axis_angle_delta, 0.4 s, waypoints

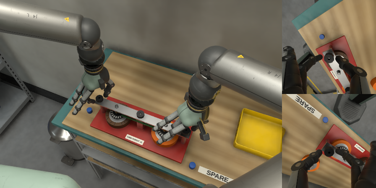R 454 -295 127, -3 8 -100, -42 90 8, 35, tips 0 -28 145, 23 102 129, 0 25 147, -23 102 129. L 542 24 126, -6 6 -100, 68 -73 -8, 34, tips 0 27 145, 23 -96 135, 0 -25 146, -23 -103 129. Base. Camera 80 -229 838, 57 12 -82, 16 -99 -4

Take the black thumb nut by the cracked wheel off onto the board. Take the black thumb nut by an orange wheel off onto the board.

right position: -0.1 -0.1 0.0; rotation: 0.00 0.00 -1.00 32.4; gripper: 3.5; thumb: 0.0 0.0 0.0; index: 0.0 0.0 0.1; middle: 0.0 0.1 0.0; ring: 0.0 -0.1 0.0
left position: -0.1 -0.1 0.0; rotation: -0.01 0.00 -1.00 53.2; gripper: 3.5; thumb: 0.0 0.0 0.0; index: 0.0 -0.4 -0.4; middle: 0.0 0.0 0.0; ring: 0.0 0.0 0.0
base: 0.0 0.0 0.0
